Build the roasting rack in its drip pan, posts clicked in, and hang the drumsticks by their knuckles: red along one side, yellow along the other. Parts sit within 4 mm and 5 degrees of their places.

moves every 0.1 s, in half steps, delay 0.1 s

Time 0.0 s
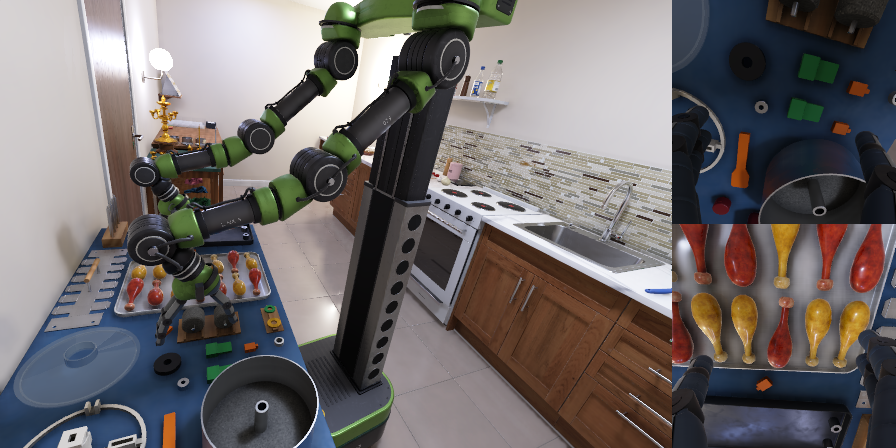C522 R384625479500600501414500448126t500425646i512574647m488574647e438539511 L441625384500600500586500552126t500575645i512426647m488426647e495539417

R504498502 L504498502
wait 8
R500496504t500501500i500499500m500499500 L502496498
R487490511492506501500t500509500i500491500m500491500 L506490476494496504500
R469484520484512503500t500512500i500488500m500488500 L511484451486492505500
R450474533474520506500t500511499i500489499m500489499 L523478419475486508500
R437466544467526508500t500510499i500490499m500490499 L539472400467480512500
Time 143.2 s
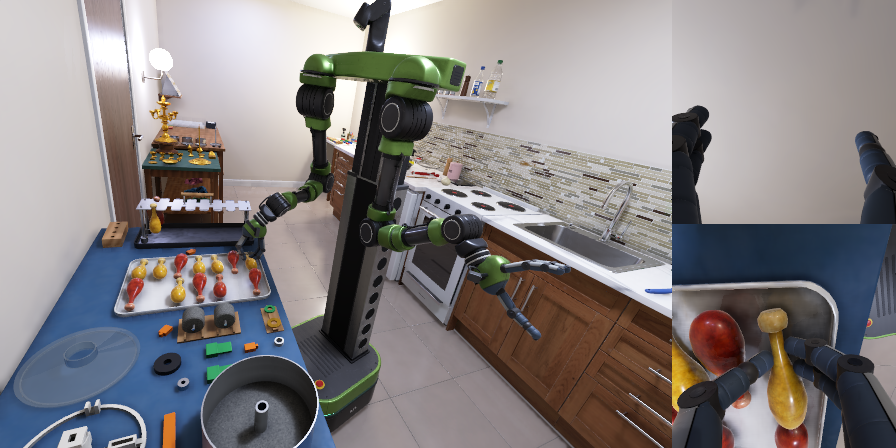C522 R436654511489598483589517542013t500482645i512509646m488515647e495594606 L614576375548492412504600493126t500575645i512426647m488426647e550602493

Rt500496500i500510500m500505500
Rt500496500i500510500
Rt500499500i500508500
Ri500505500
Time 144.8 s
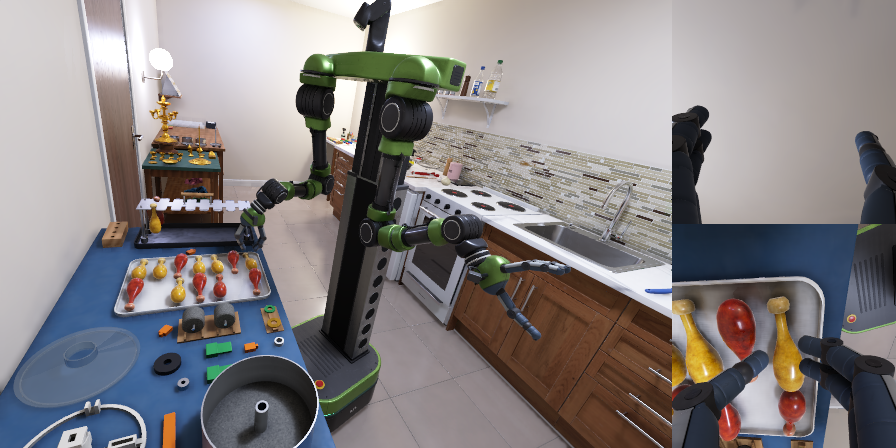C522 R436643512496599487590509542026t500477646i512521646m488521646e495596602 L614576375548492412504600493126t500575645i512426647m488426647e550602493

hold
hold
R498516500500496500500
R498532498500492500500
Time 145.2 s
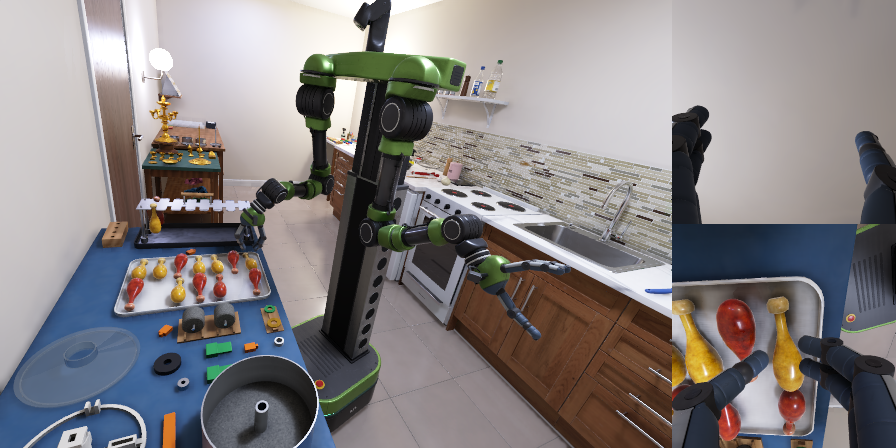C522 R436643512496599487590509542026t500477646i512521646m488521646e495596602 L614576375548492412504600493126t500575645i512426647m488426647e550602493

R498548498500490500500
R498554496500490500500
R498550496
R498542496
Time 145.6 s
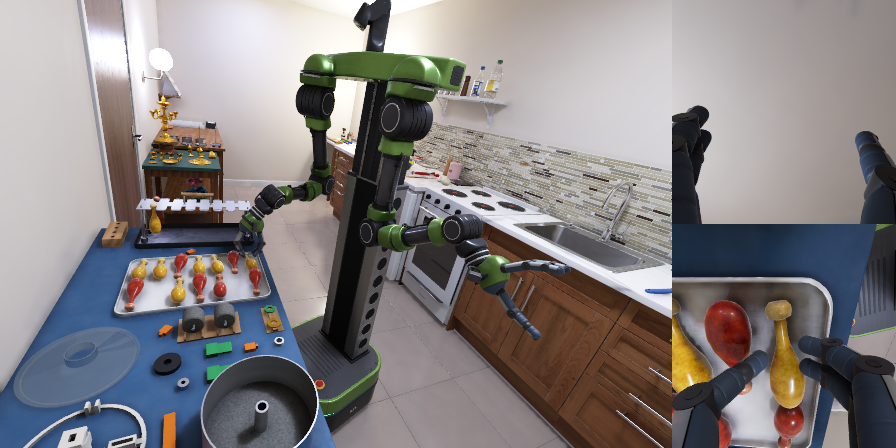C522 R435650511497599487588509547026t500477646i512521646m488521646e495596601 L614576375548492412504600493126t500575645i512426647m488426647e550602493

R498528498
hold
hold
hold
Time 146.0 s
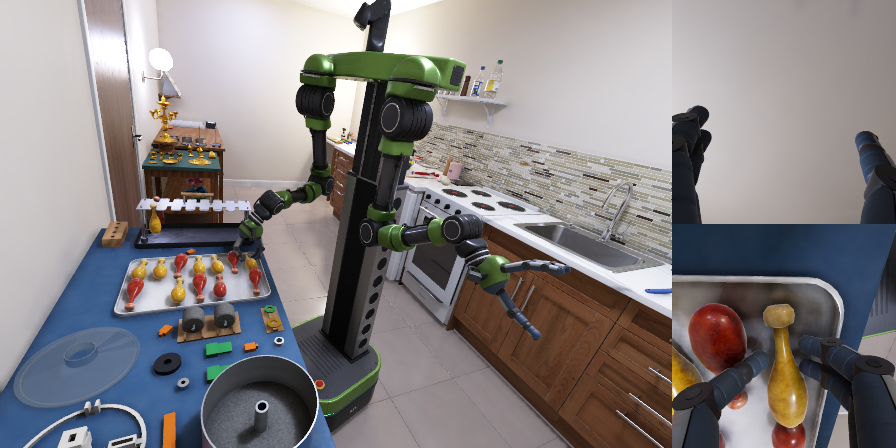C522 R435654510497599487587509548026t500477646i512521646m488521646e495596601 L614576375548492412504600493126t500575645i512426647m488426647e550602493

hold
Rt500505500i500496501m500496501
hold
Rt500506500i500496500m500495500
Rt500506500i500494500m500493500
Rt500501500i500494500m500498500
